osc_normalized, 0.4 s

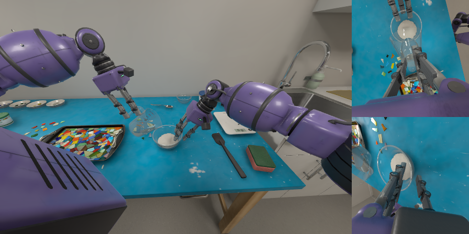R 509 311 62, -31 38 -87, 55 -68 -50, 36. L 379 471 186, 20 -25 -95, -78 -63 0, 21. Camera 192 59 439, 61 55 -57, 67 -74 0

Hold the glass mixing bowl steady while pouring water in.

[-0.003, 0.003, -0.013, 0.000, 0.000, 0.000, 0.44, 0.005, 0.000, 0.003, 0.010, 0.008, 0.000, 1.00]
